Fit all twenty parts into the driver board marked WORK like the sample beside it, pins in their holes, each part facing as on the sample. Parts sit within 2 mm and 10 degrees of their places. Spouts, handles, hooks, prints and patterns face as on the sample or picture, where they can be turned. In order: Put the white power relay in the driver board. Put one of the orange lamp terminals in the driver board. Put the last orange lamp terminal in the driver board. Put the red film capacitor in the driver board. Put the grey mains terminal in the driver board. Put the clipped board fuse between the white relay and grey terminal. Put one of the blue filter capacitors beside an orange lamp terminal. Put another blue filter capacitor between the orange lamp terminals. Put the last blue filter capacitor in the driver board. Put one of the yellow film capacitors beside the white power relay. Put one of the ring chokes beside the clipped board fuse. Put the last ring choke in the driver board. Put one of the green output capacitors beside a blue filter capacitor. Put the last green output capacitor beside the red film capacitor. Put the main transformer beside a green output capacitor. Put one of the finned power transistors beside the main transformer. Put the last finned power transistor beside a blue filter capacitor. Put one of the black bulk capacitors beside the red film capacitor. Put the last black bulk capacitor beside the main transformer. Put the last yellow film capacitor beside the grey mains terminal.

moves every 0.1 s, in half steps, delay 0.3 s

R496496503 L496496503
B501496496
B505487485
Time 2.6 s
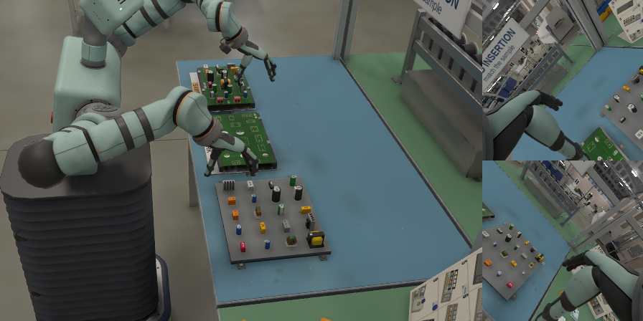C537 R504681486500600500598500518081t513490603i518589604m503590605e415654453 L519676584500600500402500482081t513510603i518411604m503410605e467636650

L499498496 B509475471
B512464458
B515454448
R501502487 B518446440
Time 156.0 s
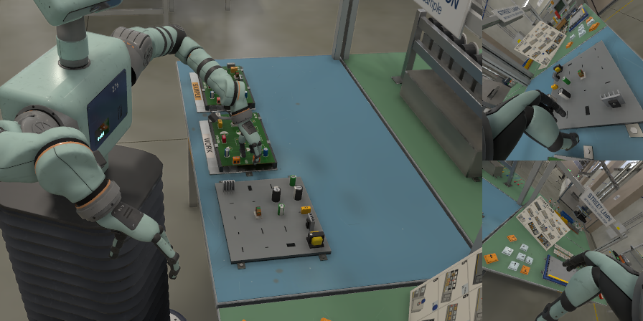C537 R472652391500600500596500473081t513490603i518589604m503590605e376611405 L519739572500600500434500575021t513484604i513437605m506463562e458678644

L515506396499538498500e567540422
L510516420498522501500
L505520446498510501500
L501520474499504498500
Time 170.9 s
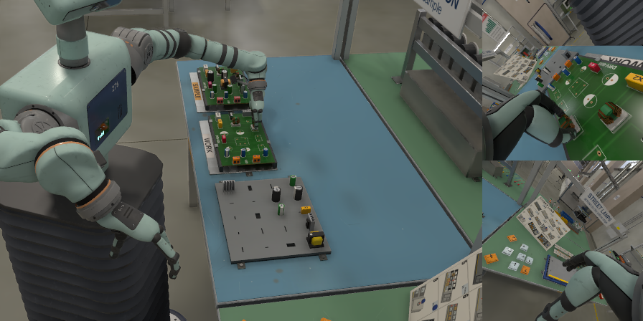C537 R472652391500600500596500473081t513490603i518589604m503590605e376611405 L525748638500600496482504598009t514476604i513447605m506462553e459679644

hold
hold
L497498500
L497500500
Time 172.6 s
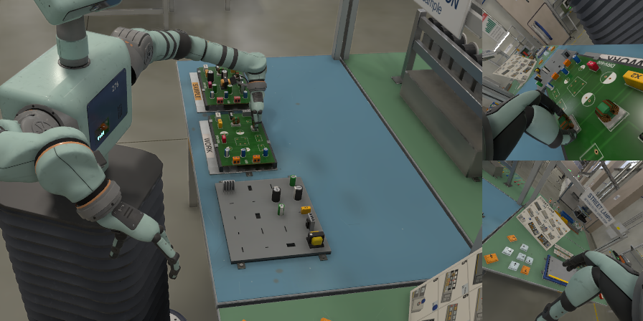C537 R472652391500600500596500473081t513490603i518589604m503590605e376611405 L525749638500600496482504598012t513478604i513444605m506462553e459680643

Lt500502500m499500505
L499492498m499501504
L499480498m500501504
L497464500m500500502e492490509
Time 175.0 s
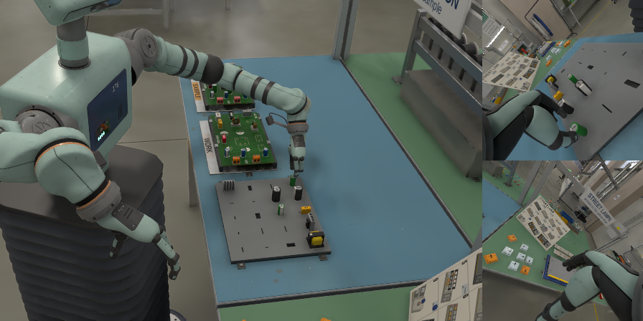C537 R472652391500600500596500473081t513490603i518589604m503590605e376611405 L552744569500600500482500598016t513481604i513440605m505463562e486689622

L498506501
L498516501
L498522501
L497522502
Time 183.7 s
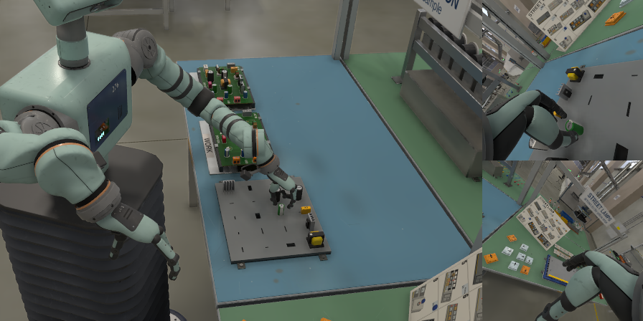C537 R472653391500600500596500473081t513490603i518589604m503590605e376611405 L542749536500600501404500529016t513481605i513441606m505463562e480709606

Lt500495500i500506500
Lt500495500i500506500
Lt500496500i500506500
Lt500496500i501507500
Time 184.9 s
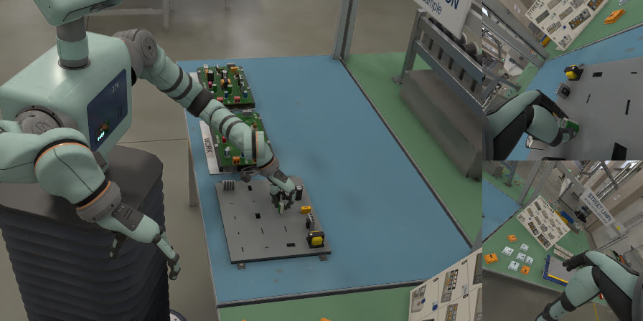C537 R472653391500600500596500473081t513490603i518589604m503590605e376611405 L542750536500600501404500529007t513475604i513449605m505463560e480709605

L459450578500542500500m500500498
L447470600500560500500
L440486607500570503500
L439494608500576503500
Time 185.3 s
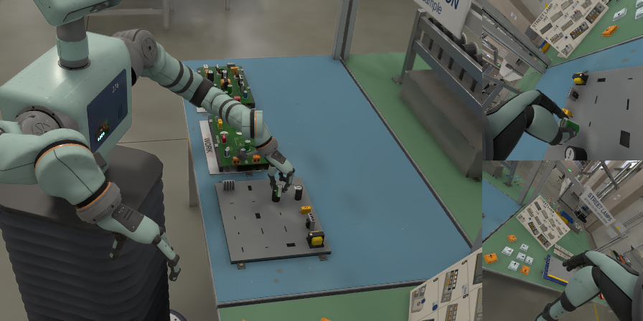C537 R472653391500600500596500473081t513490603i518589604m503590605e376611405 L539737540500600500407500536006t513475605i513449606m506463557e480704612

L442498609500576500500e443390580
L445498609500576500500e446406558
L445498609501576502500e452432539
L445498606498576501500e456458525
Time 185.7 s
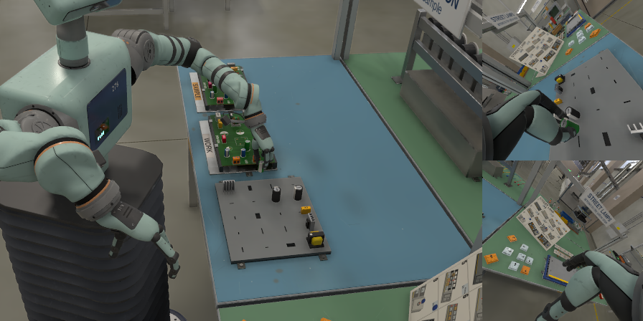C537 R472652392500600500596500473081t513490603i518589604m503590605e376611405 L525734565500600501441499581006t513475605i513449606m506463556e469684638

L443498608498574501500e462474516
L445504604498568501500e471478512
L448514594501560502500e480486507
L461530572501538502500
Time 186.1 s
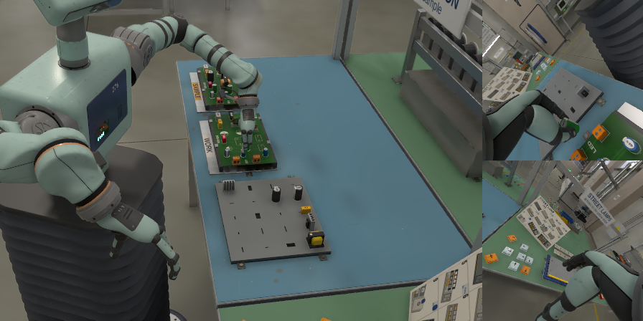C537 R472653391500600500596500473081t513490603i518589604m503590605e376612405 L513734588500600500494500600006t513475605i513449606m506463556e457668647

L475540546501516502500
L487536522
L496524508503502500500
L498512501
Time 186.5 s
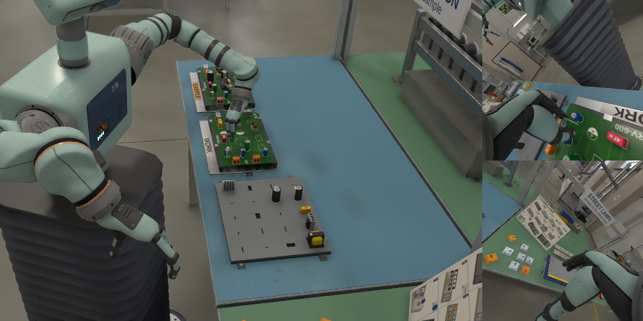C537 R472652391500600500596500473081t513490603i518589604m503590605e376611405 L504738606500600499530501596006t513475605i513449606m506463556e451666649

hold
hold
hold
L497504500
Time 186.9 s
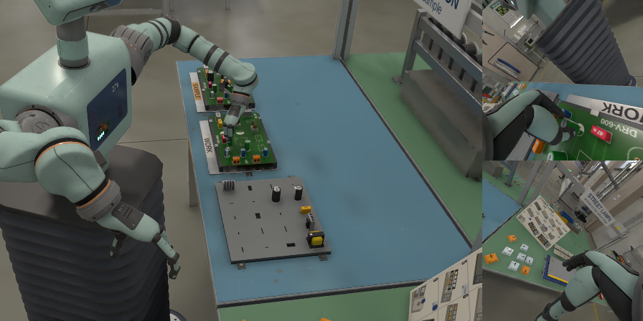C537 R472652391500600500596500473081t513490603i518589604m503590605e376611405 L503744608500600500531500595006t513475605i513449606m506463556e451670649

L497510500
L497508500
L499502498
L499500498
L499502498
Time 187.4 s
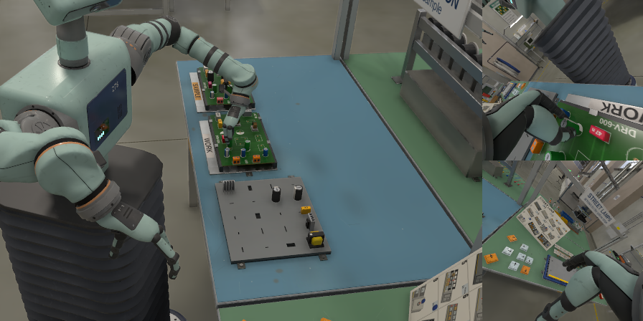C537 R472652391500600500596500473081t513490603i518589604m503590605e376611405 L503745608500600501531500595006t513475605i513449606m506463556e451671648

L500502500
L498500501
L498498501
hold
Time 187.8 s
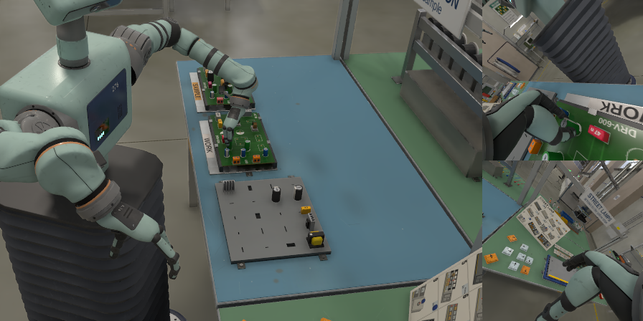C537 R472652391500600500596500473081t513490603i518589604m503590605e376611405 L503746607500600501531500595006t513475605i513449606m506463556e451672648

hold
hold
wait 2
L499498498
hold
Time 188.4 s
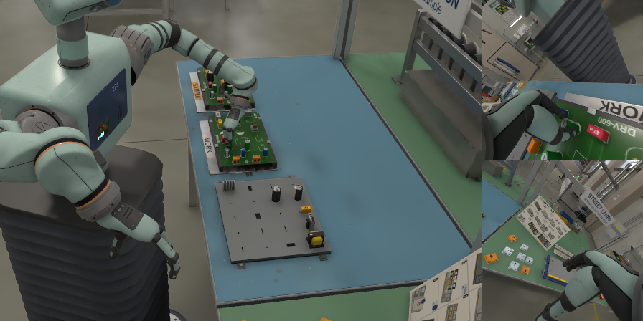C537 R472652391500600500596500473081t513490603i518589604m503590605e376611405 L503746607500600501531500595006t513475605i513449606m506463556e451673648

L499498498497500500500
hold
L498496501500500500500
L498498501
L500500500
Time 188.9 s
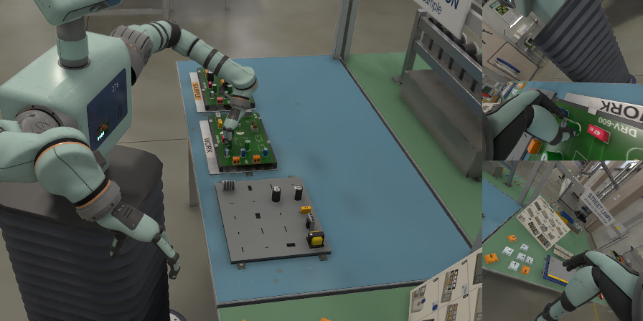C537 R472652391500600500596500473081t513490603i518589604m503590605e376611405 L503747607500600500531500595006t513475605i513449606m506463556e451673648

L499502498
hold
L498500501
hold
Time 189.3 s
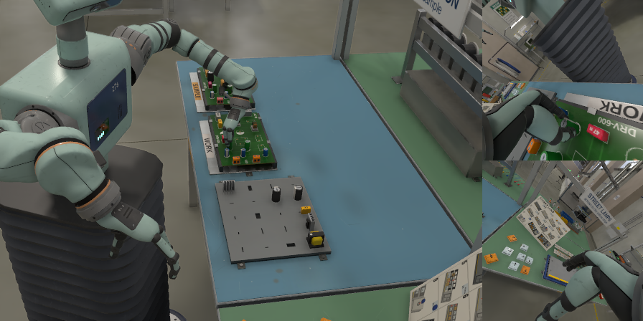C537 R472652391500600500596500473081t513490603i518589604m503590605e376611405 L503747607500600500531500595006t513475605i513449606m506463556e451673648

L499500498
hold
hold
Lt500496499i501504499
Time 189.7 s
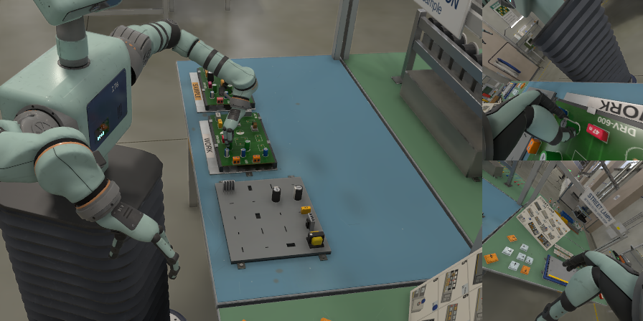C537 R472652391500600500596500473081t513490603i518589604m503590605e376611405 L503747607500600500531500595006t513475605i513449606m506463556e451673648

Lt499500500i500500501
Lt500501500i500499500
Lt500501500i499498500
Lt500502500
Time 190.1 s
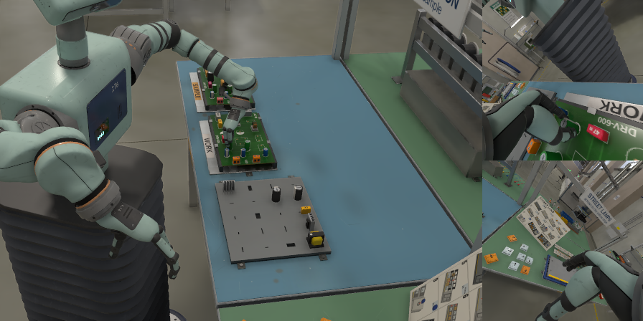C537 R472652391500600500596500473081t513490603i518589604m503590605e376611405 L503747607500600500531500595007t513475605i513449606m506463556e451673648

Lt500503500i499497500
Lt500507500i500491499m500500502
Lt500505500i500493499
Lt500502499
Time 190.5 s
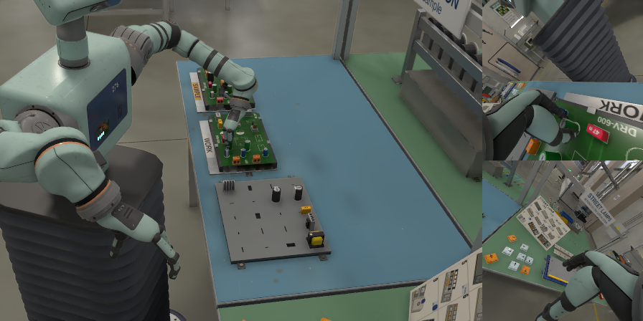C537 R472652391500600500596500473081t513490603i518589604m503590605e376611405 L503747607500600500531500595010t513477605i513447607m506463556e451674648

Lm500500502
Lm500500505
Lt500499500
L498492501m500500502
L498484501i500501500m500500501
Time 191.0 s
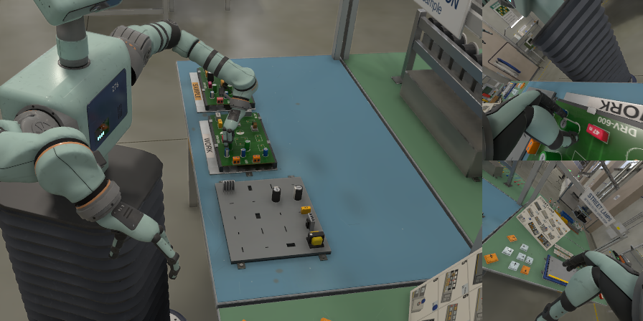C537 R472652391500600500596500473081t513490603i518589604m503590605e376611405 L503747607500600500531500595018t513482604i513440606m506463558e451674648

L500472500
L499458498
L508458481
L528474451500498500500
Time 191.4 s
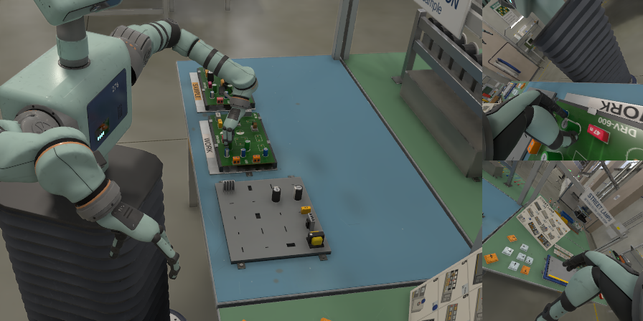C537 R472652391500600500596500473081t513490603i518589604m503590605e376611405 L503746607500600500531500595017t513481604i513440606m506464561e450673648

L547486422500494500500t500505500i500495500
L559492403500488500500t500509500i500491500
L565496394500484500500
L564496389499482498500
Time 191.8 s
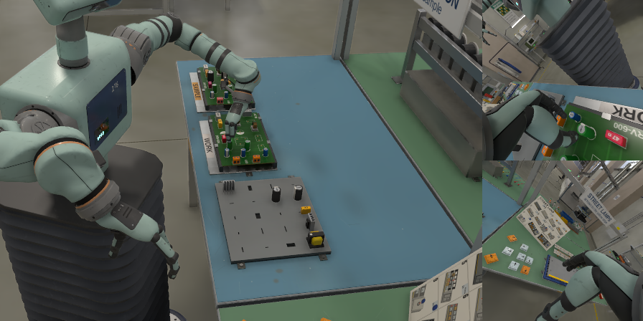C537 R471652391500600500596500473081t513490603i518589604m503590605e376611405 L506739602500600500530500595016t513481604i513441606m506464562e454669648

L564496389499482498500
L564496389499482498500
L564496389499480498500
L564496389499480498500
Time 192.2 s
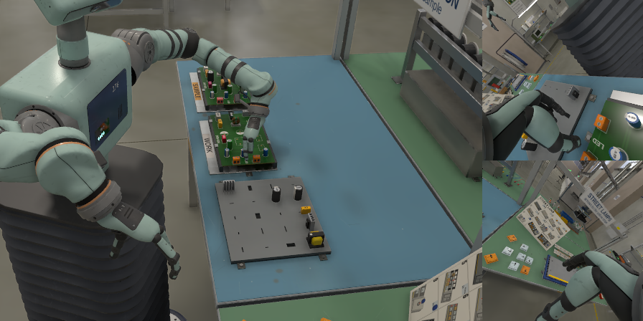C537 R472652391500600500596500473081t513490603i518589604m503590605e376611405 L518739583499600501522500598028t513488605i513433606m506464562e468679640

L566498391499482498500
L565498391499482498500
L565498391500482497500
L563496390500482497500
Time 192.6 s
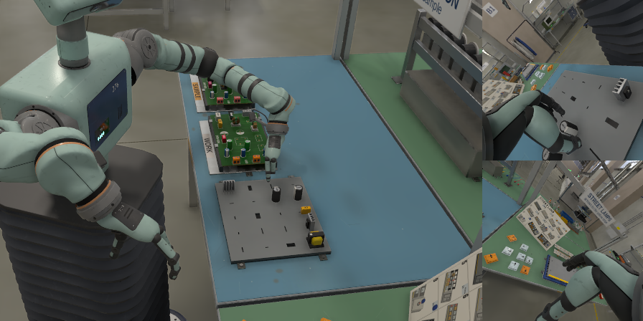C537 R472652391500600500596500473081t513490603i518589604m503590605e376611405 L532738559499600500508500600029t513490604i513432606m506464562e484687625

L562498393500482497500
L562502396499482498500
L553508408499486498500
L542516426500492497500
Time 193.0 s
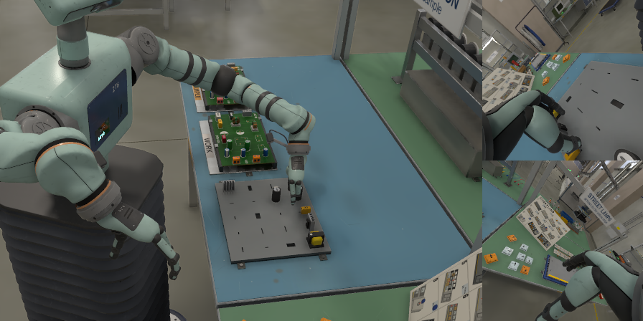C537 R472652391500600500596500473081t513490603i518589604m503590605e376611405 L549738531499600501493499600030t513490604i513432606m506464562e498691604

L528520451500496497500
L515522476
L504516495
L498506501
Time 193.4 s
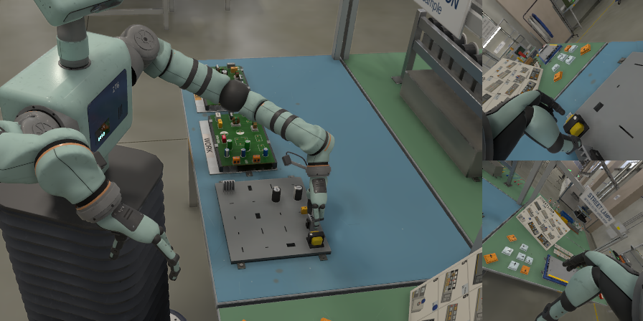C537 R472653391500600500596500473081t513490603i518589604m503590605e376611405 L560740513499600501484499599030t513490604i513432606m506464562e505689581

hold
hold
hold
hold
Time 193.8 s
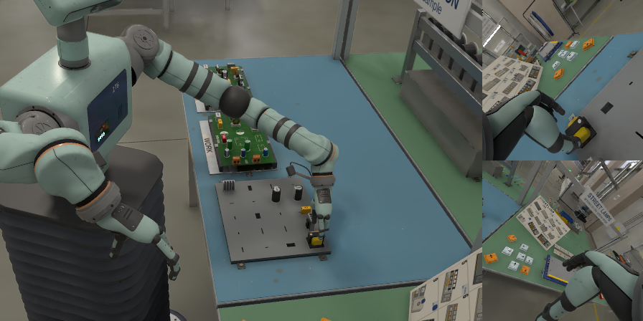C537 R472653391500600500596500473081t513490603i518589604m503590605e376611405 L563744508499600501483499599030t513490604i513432606m506464562e505690575

hold
hold
L499496506
hold
hold
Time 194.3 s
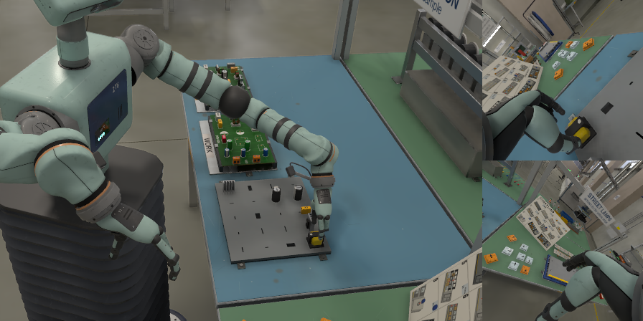C537 R472653391500600500596500473081t513490603i518589604m503590605e376611405 L563744507500600501483499599030t513490604i513432606m506464562e505690575

L498498501
hold
L500508500
L499518498
L498522501
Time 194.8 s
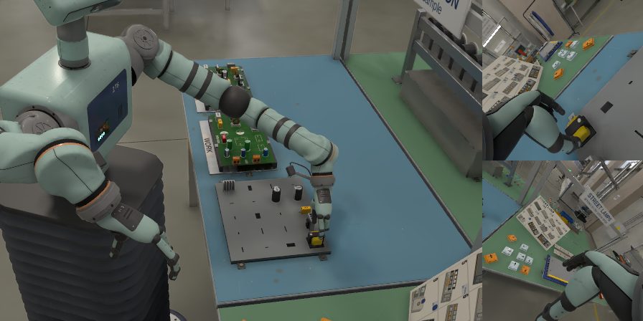C537 R472653391500600500596500473081t513490603i518589604m503590605e376611405 L563744508500600501483499599030t513490604i513432606m506464562e505690575

L498522501
L498518501499498498500
L498512504t500497500i500503500
L498504504500500500500t500494500i500505500
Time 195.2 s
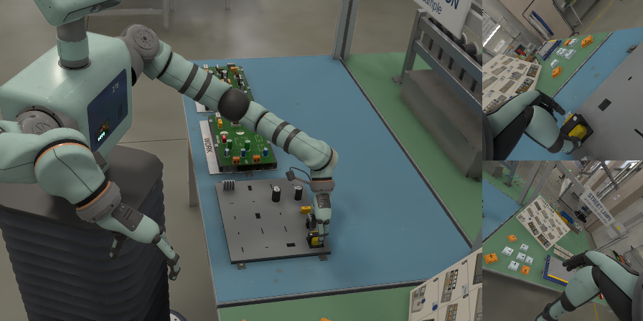C537 R472653391500600500596500473081t513490603i518589604m503590605e376611405 L563748507500600501483499599030t513490604i513432606m506464562e505691573

hold
Lt500495500i500506500
Lt500496500i500506500
Lt500501500i500506500
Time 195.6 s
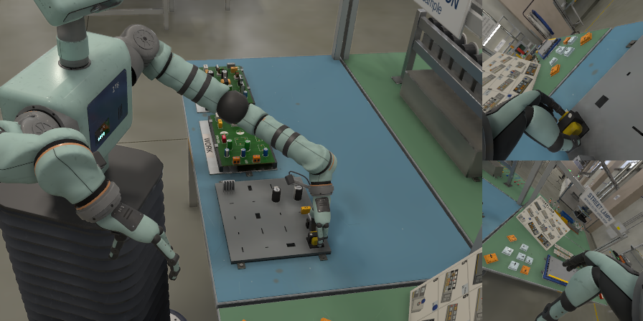C537 R472653391500600500596500473081t513490603i518589604m503590605e376611405 L563751508500600500483500598025t513486605i513435606m506464562e504692572

Lt500499500i500503500
L498498501t500494499i501506499m500500499
L498496501t500492499m500500497
L497482502t500491499i501507499
L498464504m500500497
L496442508m500500497
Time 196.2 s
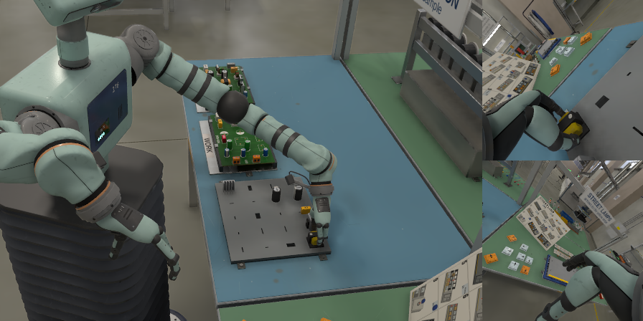C537 R472653391500600500596500473081t513490603i518589604m503590605e376611405 L563752507500600500483500598021t513486605i513440606m506464562e504692572

L492428519500502500500i501508498
L476434551500512500500t501493499m500500497
L462448583498522501500
L454468605498536501500
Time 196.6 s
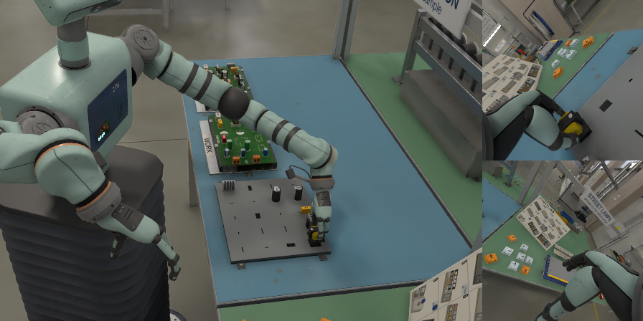C537 R472653391500600500596500473081t513490603i518589604m503590605e376611405 L563747508500600501482499598020t513484605i513440606m506464559e505690576

L450486613500546503500
L450496613500550503500
L450498613500552503500
L450498613501554502500
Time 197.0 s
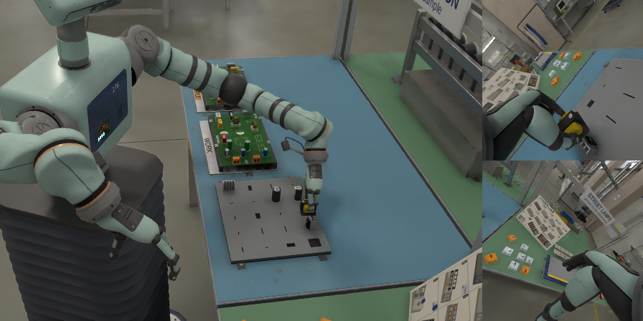C537 R472653391500600500596500473081t513490603i518589604m503590605e376611405 L556734523501600500499500600020t513484605i513440606m506463555e503689594

L449496611500552500500
L449496611500552503500
L448498614500552503500
L448498614501552502500
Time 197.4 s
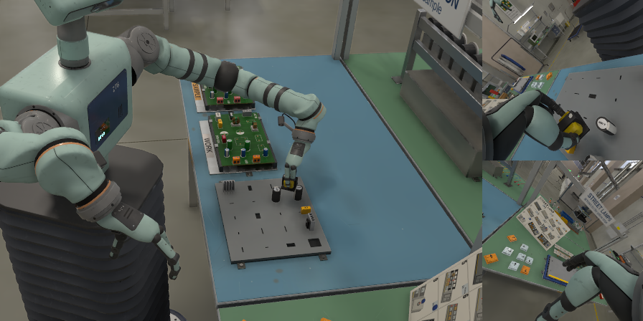C537 R472652391500600500596500473081t513490603i518589604m503590605e376611405 L545734548501600500536499593020t513484605i513440605m506463555e497687610

L450498613501552502500
L449498611501552502500
L447498612501552502500
L447498612500552503500
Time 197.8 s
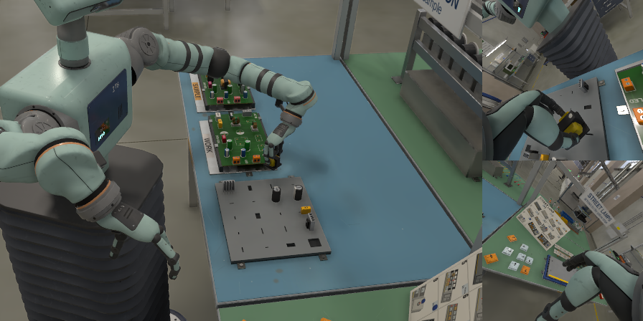C537 R472652391500600500596500473081t513490603i518589604m503590605e376611405 L534733572501600500569499573020t513484605i513440605m506463555e490682622

L449500611500550503500
L452506606501542502500
L456516595501532502500
L467528570500520500500
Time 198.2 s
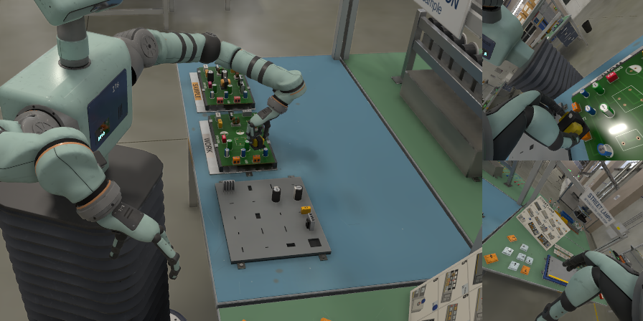C537 R472652391500600500596500473081t513490603i518589604m503590605e376611405 L523734596500600500591500541020t513484605i513440605m506463555e482675633

L478538544
L488534521
L495522506
L497508500
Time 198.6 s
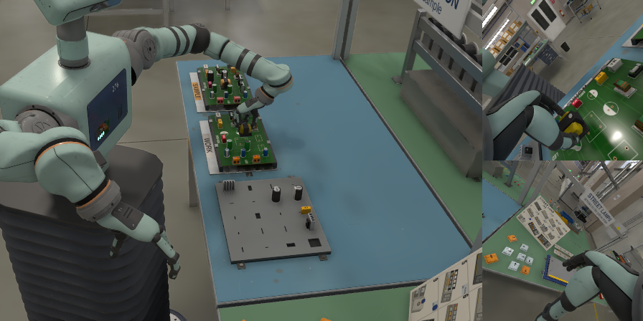C537 R472652391500600500596500473081t513490603i518589604m503590605e376611405 L515738616500600500598500518020t513484605i513440605m506463555e474673639

hold
hold
hold
hold
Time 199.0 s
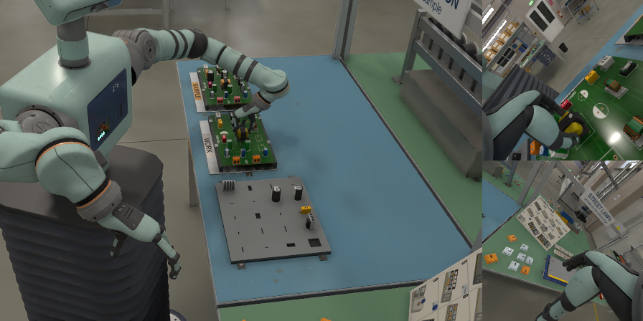C537 R472652391500600500596500473081t513490603i518589604m503590605e376611405 L513744619500600500598500517020t513484605i513440605m506464555e472676639

hold
L499496498
hold
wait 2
L498502501
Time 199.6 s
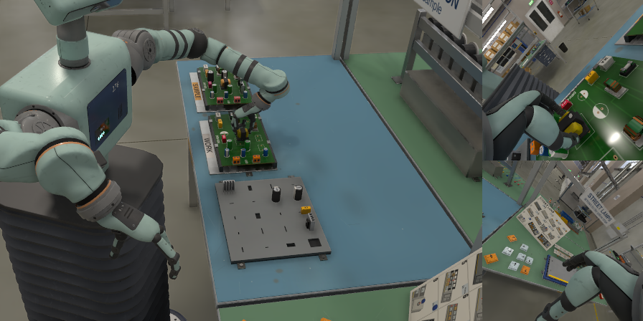C537 R472652391500600500596500473081t513490603i518589604m503590605e376611405 L513743619500600500598500518020t513484605i513440605m506463555e472676639

L500506500500498500500
L499506498
hold
L496500498
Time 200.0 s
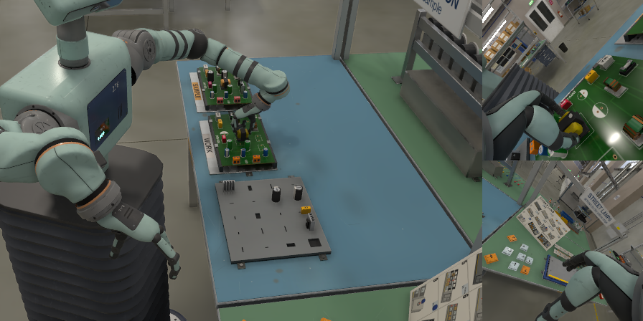C537 R472652391500600500596500473081t513490603i518589604m503590605e376611405 L514744619500600500598500518020t513484605i513440605m506463555e472677639

L496500498
L497502500
L498502501
L498500501
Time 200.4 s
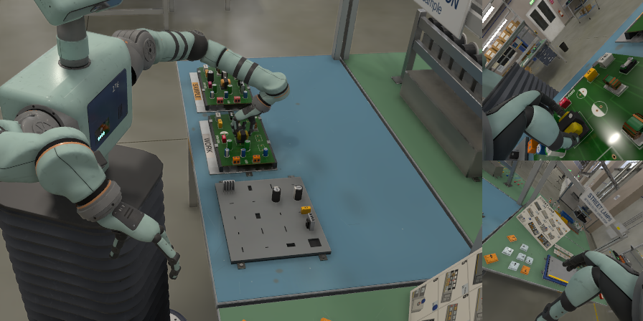C537 R472652391500600500596500473081t513490603i518589604m503590605e376611405 L514745618500600500598500518020t513484605i513440605m506463555e472678638

L497500500
hold
hold
hold
